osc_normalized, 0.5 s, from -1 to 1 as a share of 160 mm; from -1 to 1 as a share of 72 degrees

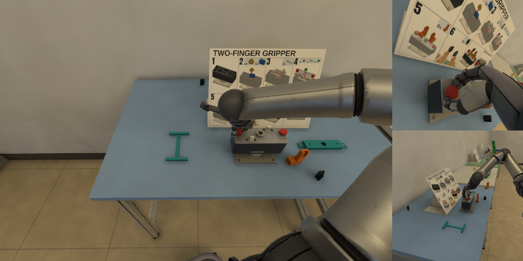R 423 -286 113, 0 1 -100, 45 -90 -1, 30, tips 13 18 104, 20 61 105, 5 61 105, -9 34 52. Base. Head -20 49. Camera 124 -29 539, 62 -23 -75, -34 -94 0

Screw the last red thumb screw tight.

[0.003, 0.006, 0.000, 0.000, 0.000, 0.460, 0.24, -0.007, 0.002, 0.000, 0.000, 0.000, 0.000, 0.000, 0.000, 0.000, 0.000, 0.002, 0.007, 0.000, 0.000, 0.000, 0.000, 0.000]
